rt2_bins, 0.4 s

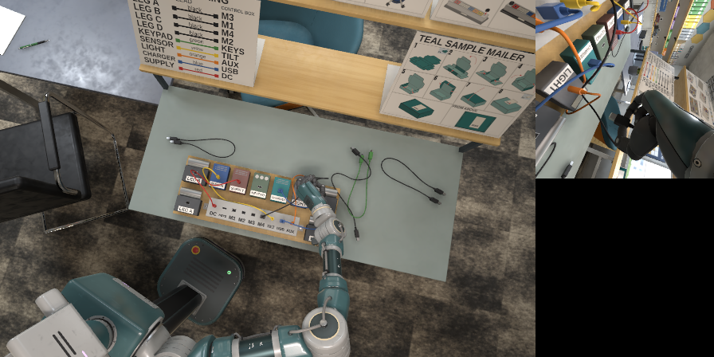R 655 -215 1025, 81 9 -59, -12 99 -1, 6, tips 19 32 107, 18 60 108, 6 46 61, -11 44 55, -22 43 50. Base. Camera 419 -191 2155, 13 9 -99, 54 -84 -1

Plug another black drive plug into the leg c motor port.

0 117 77 96 133 98 178 255 129 133 125 129 124 125 128 128 128 128 128 129 128 128 128 128 128 128
